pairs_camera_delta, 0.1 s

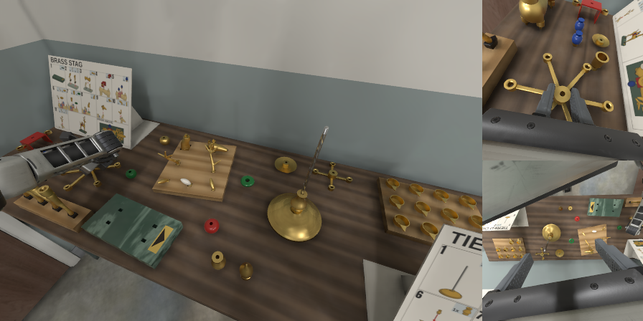R 15 -178 93, 0 70 71, -99 -10 10, 110. L -523 17 678, -72 30 62, 30 -67 68, 28. Base. Head 8 45. Camera 534, 0 -71 -71

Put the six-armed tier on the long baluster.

R: position x=+1 y=+1 z=-1 rotation rx=+0.1 ry=+0.0 rz=+0.0 | L: position x=+13 y=-31 z=-35 rotation rx=+0.0 ry=+2.1 rz=+2.1 grip=-10 | base forward=+0 left=+0 turn_left=+0.0
